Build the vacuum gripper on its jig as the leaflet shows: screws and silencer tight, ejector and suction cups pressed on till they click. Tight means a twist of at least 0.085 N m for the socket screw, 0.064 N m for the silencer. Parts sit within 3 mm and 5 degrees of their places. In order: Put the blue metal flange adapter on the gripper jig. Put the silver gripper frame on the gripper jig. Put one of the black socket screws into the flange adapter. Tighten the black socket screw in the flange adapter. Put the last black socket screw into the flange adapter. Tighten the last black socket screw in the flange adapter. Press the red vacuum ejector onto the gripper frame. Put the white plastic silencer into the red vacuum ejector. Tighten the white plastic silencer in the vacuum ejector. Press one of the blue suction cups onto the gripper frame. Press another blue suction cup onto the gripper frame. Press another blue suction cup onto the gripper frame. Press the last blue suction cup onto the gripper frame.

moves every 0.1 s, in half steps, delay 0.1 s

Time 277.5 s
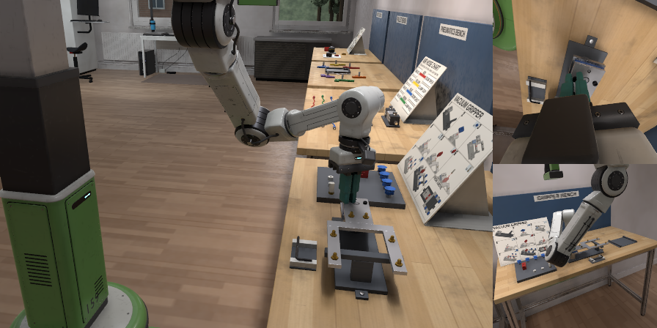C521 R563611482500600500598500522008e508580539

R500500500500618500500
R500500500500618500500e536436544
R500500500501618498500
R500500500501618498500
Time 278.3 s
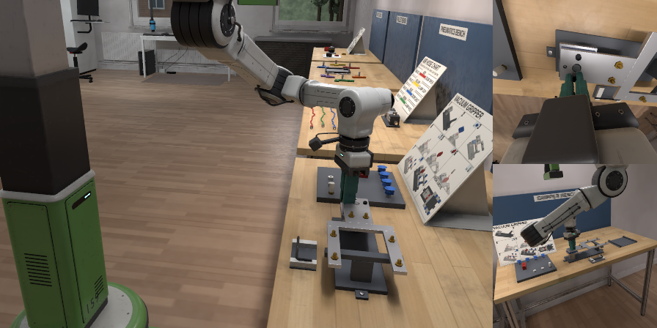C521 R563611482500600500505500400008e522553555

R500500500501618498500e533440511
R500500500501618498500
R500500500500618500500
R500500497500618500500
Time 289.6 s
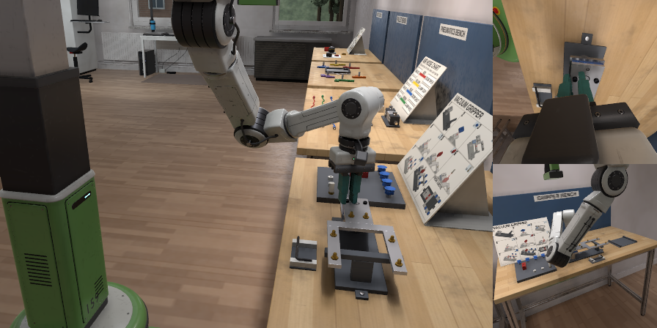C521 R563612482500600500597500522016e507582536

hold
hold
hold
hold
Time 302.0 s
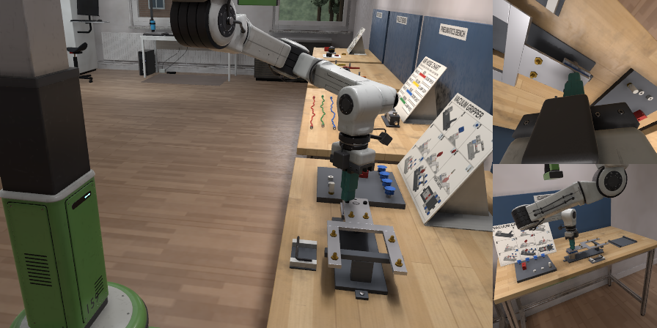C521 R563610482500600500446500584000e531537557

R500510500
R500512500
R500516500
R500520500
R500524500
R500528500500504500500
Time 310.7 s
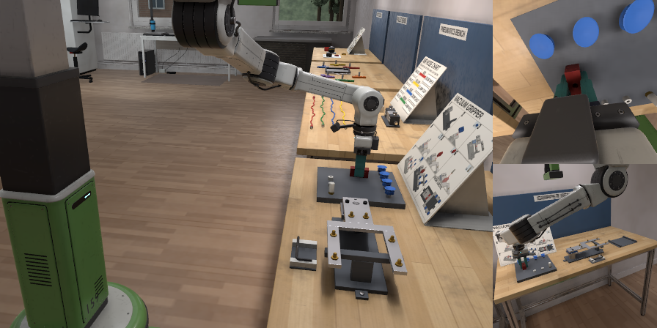C521 R591626562500600500476500403024e511544565

R494464476
R488464453
R481468430500498500500
R477468414500496500500
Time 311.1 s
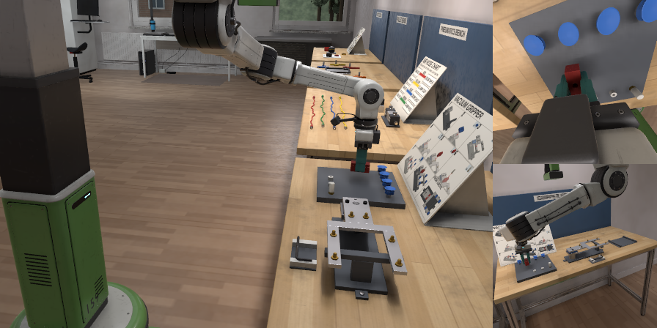C521 R589619554500600500476500403024e510541567

R475470398e497492503
R473470388499498502500e508492499
R471472384499498502500e515500495
R470474383499496502500e522506490
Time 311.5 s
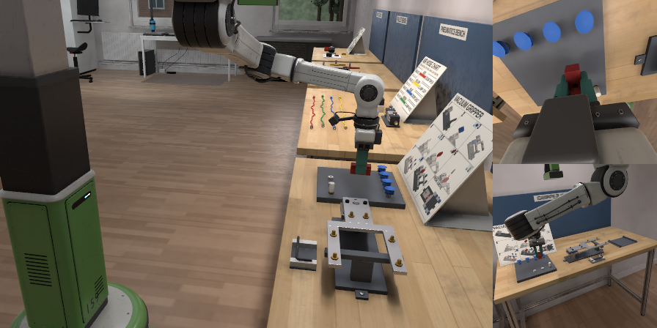C521 R583612532501600501478501402024e509540568

R471474381e532508485
R471476381499498502500e540510479
R471480381499498502500e548512473
R471482381500496500500e553514467
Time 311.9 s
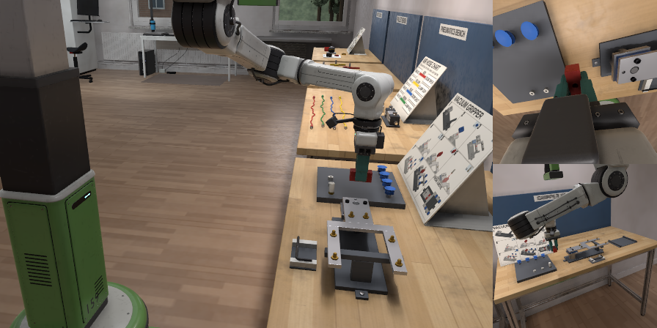C521 R576607507500600500480500402024e515541565

R471484381e560518459
R472484383500498500500e563520452
R473490391499498502500e562520448
R475494401499496502500
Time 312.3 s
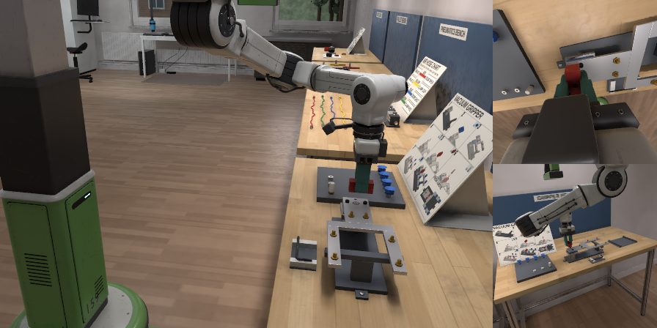C521 R570604482500600500482500402024e528545556

R480500419
R483506435
R489512455498500499500
R494514473
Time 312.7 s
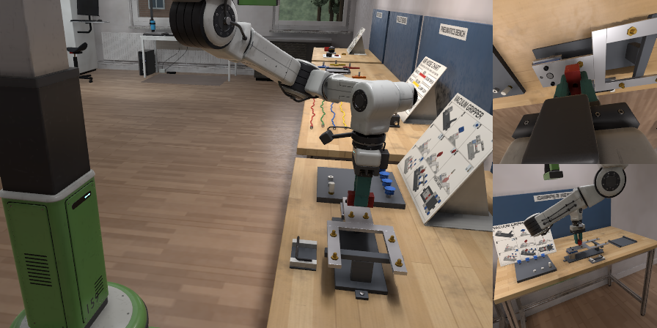C521 R566605467499600500484500401024e538549545

R496508489
hold
hold
hold
R502502501
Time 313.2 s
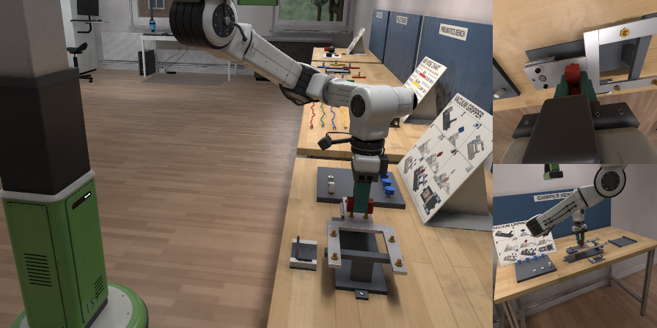C521 R565607463500600500484500401024e539551542

R502504501
R502506501
R500508500
R500508500
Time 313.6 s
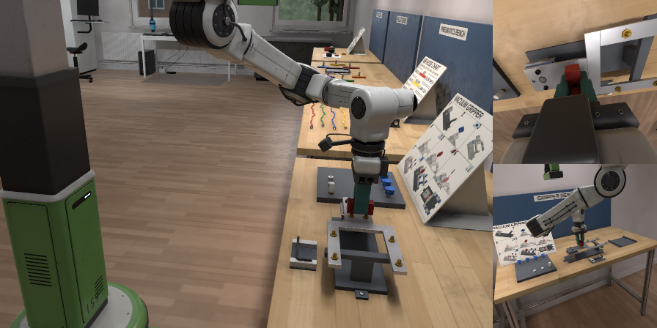C521 R565607464500600500484500401024e539552542

R500506500
R500504500
hold
hold
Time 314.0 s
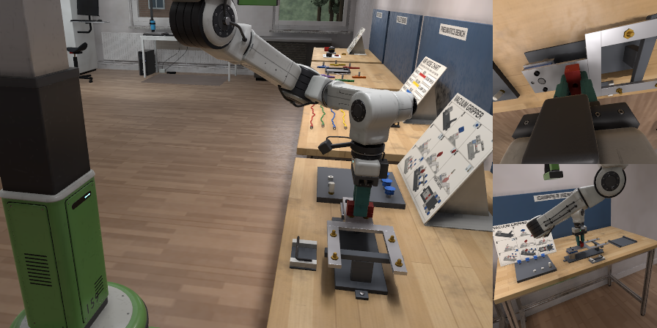C521 R565609464500600500484500401024e538552542

hold
R500502500
R500506500
R500508500
R500508500
R500508500
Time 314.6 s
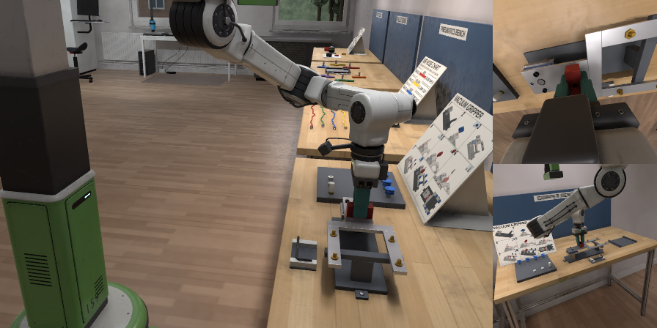C521 R565610464500600500484500401024e538553542

R500510500
hold
hold
R500504500
R500498500
hold
hold
R501498498500500500515
R501498498500500500510
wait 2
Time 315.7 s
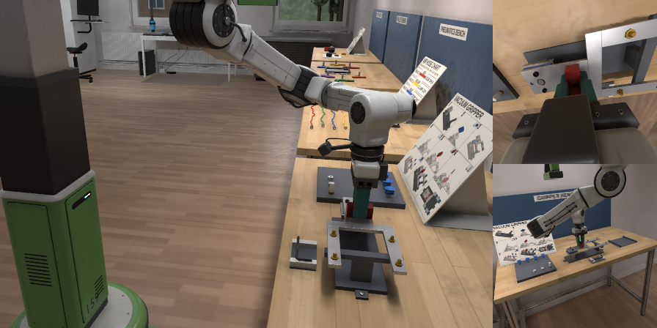C521 R565610464500600500484500401024e538553542

hold
hold
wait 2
R499486502e506488502
R499472502
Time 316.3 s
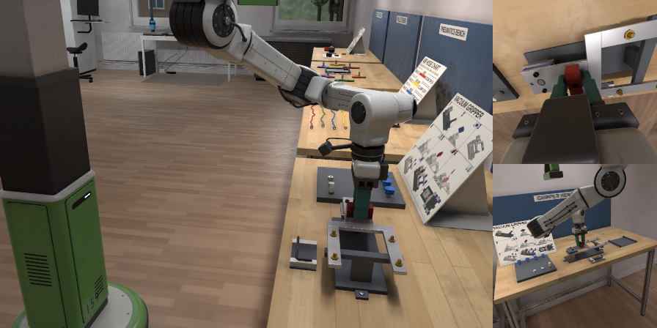C521 R565610464500600500484500401034e538553542

R498460509
R499454523500500500503
R498466551
R495484578
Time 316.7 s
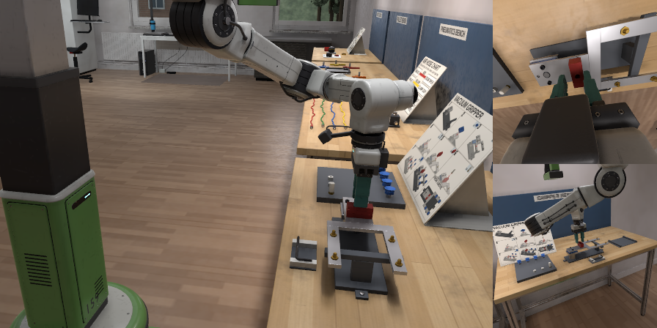C521 R565602466500600500484500401034e539549544

R494498598e429478568
R494506607e419476568
R495514609e412482561
R493518611e411482553
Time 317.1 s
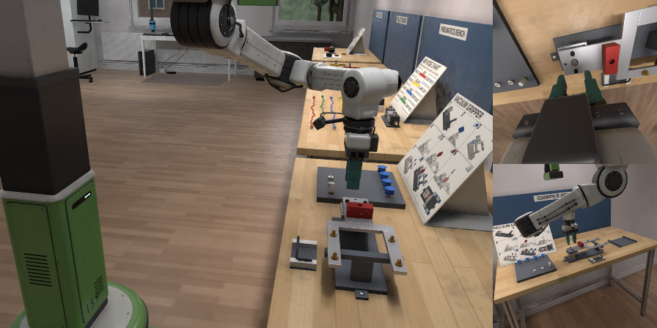C521 R564601483500600500484500401037e525544558

R493522611
R495526609
R495528600500502500500
R496528587
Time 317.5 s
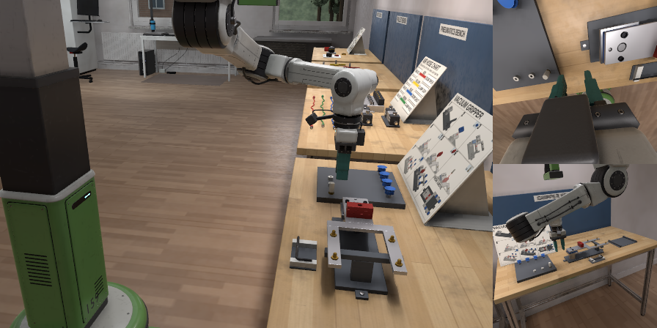C521 R563606509500600500484500401037e506541568

R496526571
R497526556
R498524536
R498520520
